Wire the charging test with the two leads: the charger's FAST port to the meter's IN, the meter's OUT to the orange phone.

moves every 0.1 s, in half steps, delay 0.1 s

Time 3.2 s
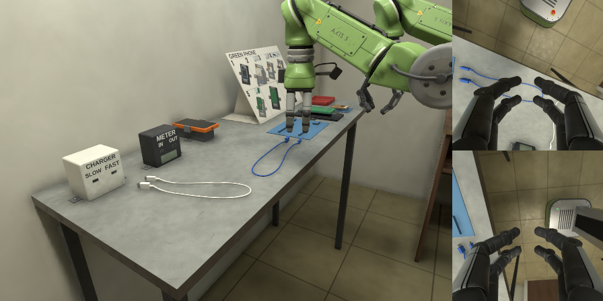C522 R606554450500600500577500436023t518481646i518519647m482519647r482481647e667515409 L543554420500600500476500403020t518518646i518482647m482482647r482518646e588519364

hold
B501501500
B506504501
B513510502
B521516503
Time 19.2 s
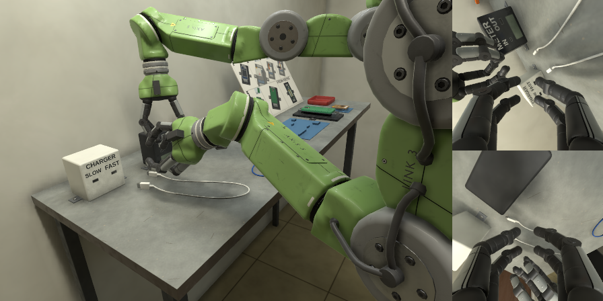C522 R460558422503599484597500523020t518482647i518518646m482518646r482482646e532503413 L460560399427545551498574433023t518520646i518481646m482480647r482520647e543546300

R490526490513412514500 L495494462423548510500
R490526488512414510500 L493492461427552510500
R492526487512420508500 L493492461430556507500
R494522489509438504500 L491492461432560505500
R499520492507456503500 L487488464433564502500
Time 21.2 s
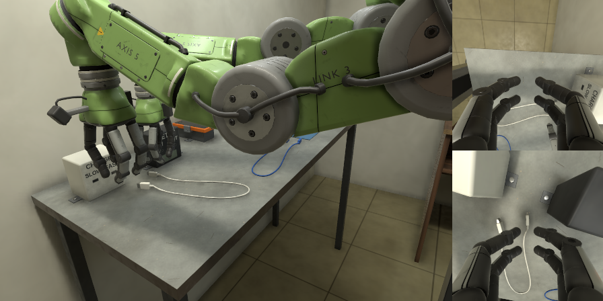C522 R455569418500600500531500595021t518482647i518518646m482518646r482482646e532506407 L450554369500600500418500557023t518520646i518480646m482480647r482520647e512518331

hold
hold
R504498501 L502498500
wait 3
R502508500
R502520502500500498500
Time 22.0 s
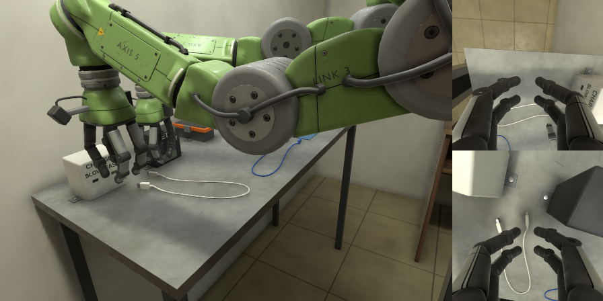C522 R455569418500600500531500595021t518482647i518518646m482518646r482482646e532507407 L450554369500600500418500557023t518520646i518480646m482480647r482520647e512519331

R502534502499498494500
R500540502499498494500
R500538502499500496500
R502530502t500503500i500497500m500497500r500503500
R504516499t500505500i500495500m500495500r500505500
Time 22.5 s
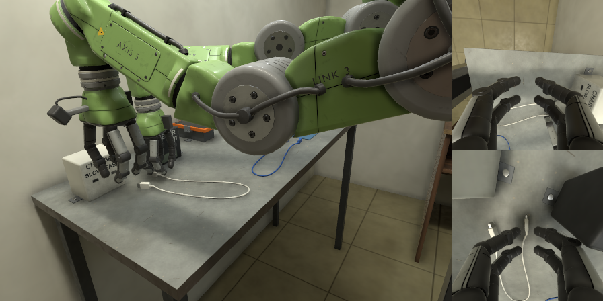C522 R455578419505600499530499595021t518482647i518518646m482518646r482482646e528507408 L450554369500600500418500557023t518520646i518480646m482480647r482520647e512519331

R504506499t500505500
R504502499t500505500i500495500m500495500r500505500
Rt500505500i500495500m500495500r500505500
Rt500505500i500495500m500495500r500505500
Rt500505500i500495500m500495500r500505500
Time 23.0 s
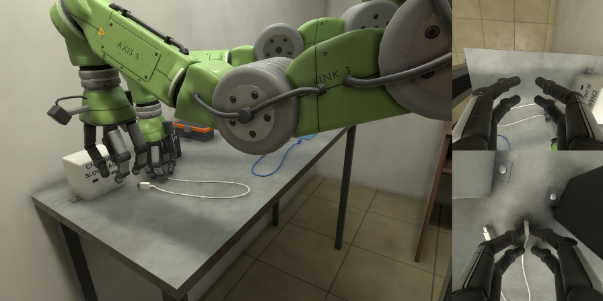C522 R455581419505600499530499595007t518489647i518512647m482512647r482488647e528509408 L450554369500600500418500557023t518520646i518480646m482480647r482520647e512519331

R504500499t500501500i500499500m500495500r500505500
R508500499t500500499i500500499m500495500r500505500
R518500497i500500499m500495500r500506500
R525498493m500494500r500506500
R533498490m500495499r500505499
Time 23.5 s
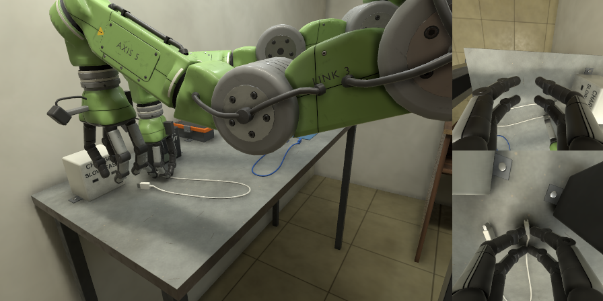C522 R457581418504600499530499595006t518490647i518511647m482507647r482493648e530510408 L450554369500600500418500557023t518520646i518480646m482480647r482520647e512519331

R538498487t500512495i500482492m500481490r500519490
R539498489t500524487i500467480m500466476r500534476
R537500489t500527484i500462475m500461470r500539470
R527500493t500518489i500472483m500472480r500529480
R517500495t500502497i500492495m500494494r500506494
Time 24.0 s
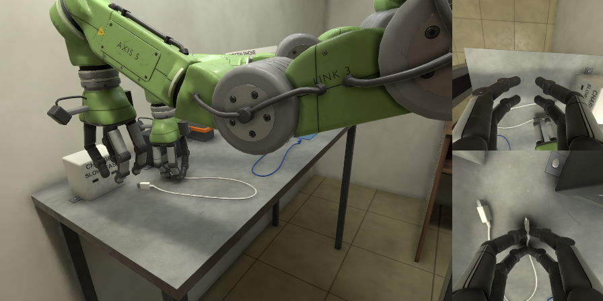C522 R466580415504600499530500595001t518493646i518509646m482504647r482495647e540514406 L450554369500600500418500557023t518520646i518480646m482480647r482520647e512518331

Rt500491500i500507500m500512499r500489499
Rt500489501i500510501m500513500r500487500
Rt500490502i500511502m500512502
Rt500495501i500506501
R502490502t500499501i500502501
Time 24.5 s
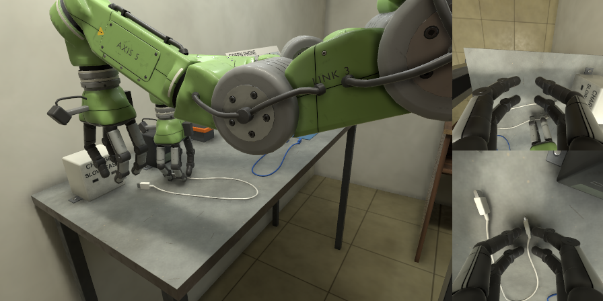C522 R467581415504600499530499595019t518482646i518517646m482516646r482484646e542515405 L450554369500600500418500557023t518520646i518480646m482480647r482520647e512519331

R500482502t500501500i500499500m500501500
R493474503
R481470506501500504500
R467474510
R462482513501500504500
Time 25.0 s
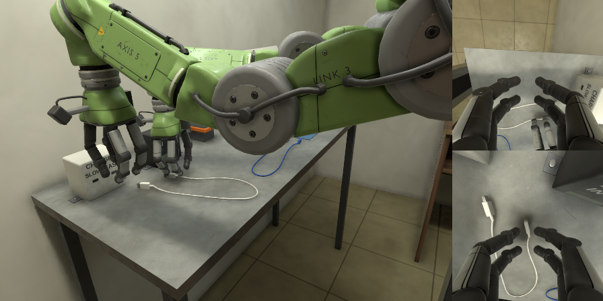C522 R464575416503600499530500595021t518481647i518518647m482518647r482482646e538511406 L450554369500600500418500557023t518520646i518480646m482480647r482520647e512519331

R464488513501500506500
R472492511
R485494507
R494496503500500502500
hold
